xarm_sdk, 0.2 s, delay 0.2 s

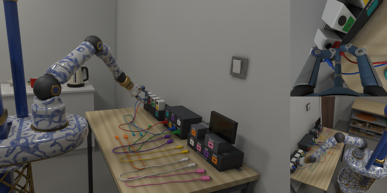R 668 333 91, 73 -2 -68, -68 0 -73, 4, tips 0 -4 140, 13 4 144, -11 4 144. Base. Camera 59 -1050 547, 38 88 -27, 92 -39 4
arm.set_servo_cartesian([668.2, 332.9, 90.6, -133.1, -0.6, -90.7])
arm.set_gripper_position(23)
arm.move_thumb(0.0, -4.4, 140.3)
arm.move_index(12.9, 3.8, 144.4)
arm.move_middle(-11.4, 3.8, 143.8)
base.move(0.0, 0.0, 0.0)

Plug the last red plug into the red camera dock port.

arm.set_servo_cartesian([669.7, 332.7, 89.4, -133.1, -0.6, -90.6])
arm.set_gripper_position(0)
arm.move_thumb(0.0, -1.9, 138.8)
arm.move_index(-7.1, -4.2, 132.4)
arm.move_middle(6.4, -4.1, 133.0)
base.move(0.2, 0.0, 0.0)
